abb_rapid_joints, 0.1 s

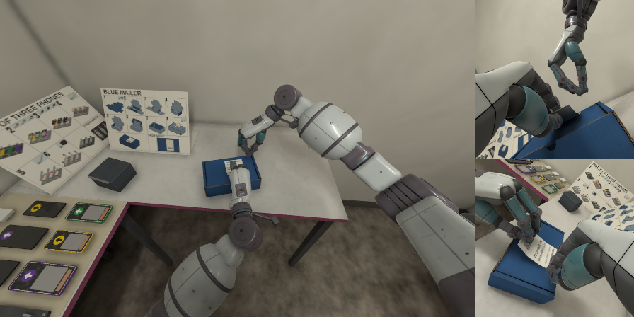R joints 71 32 -48 88 88 -82 -52, 712 -73 128, -2 4 -100, -6 100 4, 0, tips 20 54 152, 30 65 155, 6 63 153. L joints 23 13 -47 118 110 61 -110, 619 -17 107, 82 12 -56, -55 -9 -83, 0, tips 21 -49 152, 30 -65 153, 6 -66 153. Torso joints 503. Base. Head -2 47. Camera 180 -3 652, 69 -2 -73, -3 -100 0
T_ROB_R: MoveAbsJ [71.2,32.4,-47.8,88.3,88.4,-81.6,-52.3], vmax, fine, tool0;
T_ROB_R: g_MoveTo 0.0;
T_ROB_R: Set_thumb [20.5,54.1,152.4];
T_ROB_R: Set_index [30.1,65.4,154.6];
T_ROB_R: Set_middle [5.7,62.8,152.8];
T_ROB_L: MoveAbsJ [22.9,13.5,-47.2,117.8,109.8,61.4,-110.2], vmax, fine, tool0;
T_ROB_L: g_MoveTo 0.0;
T_ROB_L: Set_thumb [21.4,-48.6,151.7];
T_ROB_L: Set_index [29.7,-64.9,153.4];
T_ROB_L: Set_middle [6.3,-65.9,153.3];
Set_torso [502.9];
Set_base [0.0,0.0,0.0];
Set_head [-2.0,46.7];

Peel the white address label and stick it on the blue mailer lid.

T_ROB_R: MoveAbsJ [71.1,30.9,-49.3,88.7,87.3,-80.1,-50.7], vmax, fine, tool0;
T_ROB_R: Set_thumb [21.5,55.1,151.4];
T_ROB_R: Set_index [30.1,62.4,153.6];
T_ROB_R: Set_middle [5.7,64.8,153.8];
T_ROB_L: MoveAbsJ [22.4,13.5,-47.2,117.8,110.4,61.6,-110.4], vmax, fine, tool0;
T_ROB_L: Set_thumb [20.7,-54.7,149.7];
T_ROB_L: Set_index [29.3,-59.3,151.2];
T_ROB_L: Set_middle [6.5,-62.3,151.5];
Set_base [0.1,0.1,0.0];
Set_head [-2.0,46.6];
